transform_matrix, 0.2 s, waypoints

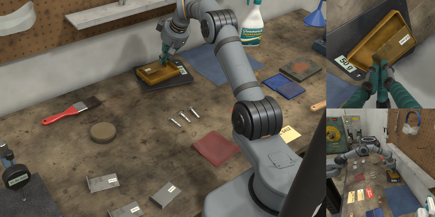R 792 -179 76, 37 1 -93, -1 100 1, 6. Base. Camera -207 590 917, 59 -47 -66, -59 -81 5
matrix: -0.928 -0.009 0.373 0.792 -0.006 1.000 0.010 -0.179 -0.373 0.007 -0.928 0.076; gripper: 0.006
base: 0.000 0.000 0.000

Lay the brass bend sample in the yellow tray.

matrix: -0.926 -0.012 0.377 0.795 -0.009 1.000 0.008 -0.191 -0.378 0.004 -0.926 0.051; gripper: 0.000
